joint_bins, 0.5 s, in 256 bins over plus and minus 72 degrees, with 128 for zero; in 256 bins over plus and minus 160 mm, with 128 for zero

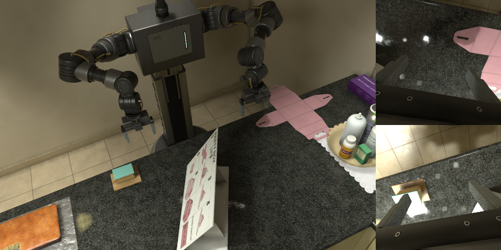R joints 117 37 -117 105 -75 18 155, 524 -297 173, 0 1 -100, 0 100 1, 110. L joints 114 23 -119 85 -72 24 151, 592 227 171, 0 1 -100, 0 100 1, 110. Torso joints 786. Camera 1531 -324 1217, -67 17 -72, 34 94 -10

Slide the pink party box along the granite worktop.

128 128 128 127 128 128 126 255 128 127 128 127 128 129 128 255 128
